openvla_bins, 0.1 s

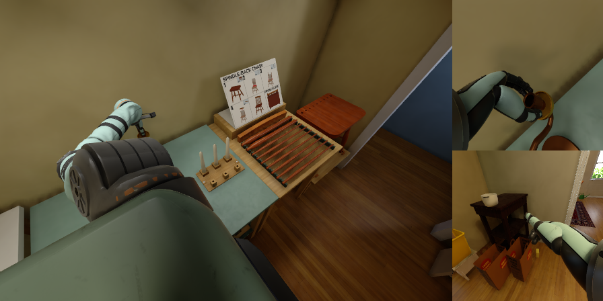R 648 655 34, 57 5 82, 65 58 -49, 0, tips 54 81 67, 19 68 88, 4 70 94. L -407 -96 841, 0 66 75, 57 61 -54, 35, tips 13 -15 105, 20 -63 105, 5 -63 105. Base. Head 54 50. Camera 785, 0 -64 -77

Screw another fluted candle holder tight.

128 128 128 128 128 128 0 128 128 128 128 128 128 128 128 128 128 128 128 128 101 97 110 128 128 128 128 128 128 128 128 128 128 128 128 128 128
